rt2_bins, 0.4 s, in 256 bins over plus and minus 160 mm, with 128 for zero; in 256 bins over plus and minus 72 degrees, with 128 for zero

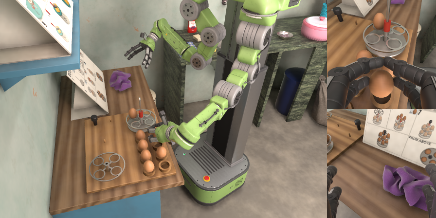R 359 -346 162, 81 20 -55, 25 -97 0, 126, tips 18 -74 147, 18 74 147, -18 74 147, -18 -74 147. L 535 156 110, 0 -83 -56, -100 0 0, 0, tips 18 9 142, 18 -4 141, -18 -25 147, -18 26 147. Base. Camera 930 852 884, -41 -65 -63, -84 54 -1

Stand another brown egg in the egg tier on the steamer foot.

0 128 128 128 128 128 128 0 128 128 128 128 128 128 128 128 128 128 128 128 137 80 146 128 128 103 255 128 128 128 128 128 128 128 128 128 128 128 128 128 128 128
